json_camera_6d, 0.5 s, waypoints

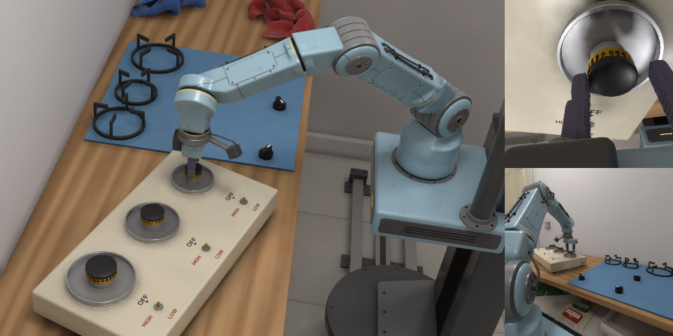R -132 5 1748, -11 77 63, 11 -62 78, 47. Base. Camera 1252, 9 -76 -64
{"arm": {"position": [-0.132, 0.005, 1.748], "rotation": [-0.988, -0.153, 0.020, 0.112, -0.621, 0.775], "gripper": 0.047}, "base": [0.000, 0.000, 0.000]}

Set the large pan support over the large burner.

{"arm": {"position": [-0.132, -0.024, 1.743], "rotation": [-0.987, -0.161, 0.019, 0.116, -0.621, 0.775], "gripper": 0.047}, "base": [0.000, 0.000, 0.000]}
